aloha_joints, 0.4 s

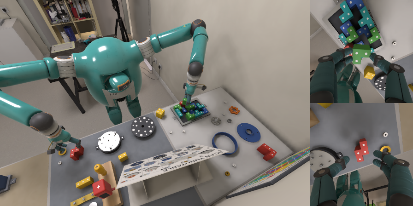R joints 113 91 -112 122 -80 68 -22, 376 -331 106, 1 -1 -100, -35 -94 1, 56, tips 0 -37 145, 12 36 146, -12 36 146. L joints 112 98 -107 120 -77 74 5, 373 363 133, 0 -1 -100, 82 -57 0, 38, tips 0 28 146, 12 -28 147, -12 -28 147. Torso joints 475. Base. Camera 818 -41 787, -60 25 -76, 40 91 -2
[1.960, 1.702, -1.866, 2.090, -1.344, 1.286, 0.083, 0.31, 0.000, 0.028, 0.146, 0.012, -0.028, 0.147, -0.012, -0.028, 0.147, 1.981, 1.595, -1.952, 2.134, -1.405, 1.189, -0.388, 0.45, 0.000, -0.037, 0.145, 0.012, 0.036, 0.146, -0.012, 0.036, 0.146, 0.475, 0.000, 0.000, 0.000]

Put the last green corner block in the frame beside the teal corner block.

[1.899, 1.891, -1.875, 2.039, -1.366, 1.309, 0.349, 0.19, 0.000, 0.017, 0.143, 0.012, -0.018, 0.145, -0.012, -0.018, 0.145, 1.981, 1.594, -1.952, 2.134, -1.405, 1.190, -0.388, 0.45, 0.000, -0.038, 0.145, 0.012, 0.036, 0.147, -0.012, 0.036, 0.146, 0.475, 0.000, 0.000, 0.000]
